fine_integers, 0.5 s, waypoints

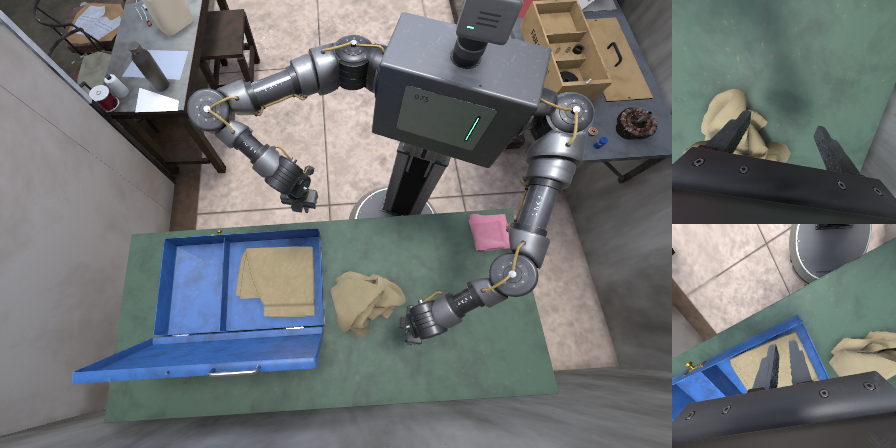R 356 -332 252, 0 0 -100, -18 98 0, 16. L 587 139 133, 1 0 -100, 98 22 1, 88. Base. Camera 717 -37 1333, -30 -15 -94, -36 93 -3
35552,-33153,25173,2879,-31282,-42,1572,58672,13858,13285,19585,24469,80,8842,0,0,0

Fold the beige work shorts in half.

36261,-32276,25151,3288,-31242,-46,1572,58202,15437,13242,19301,24748,-35,8842,0,0,-33
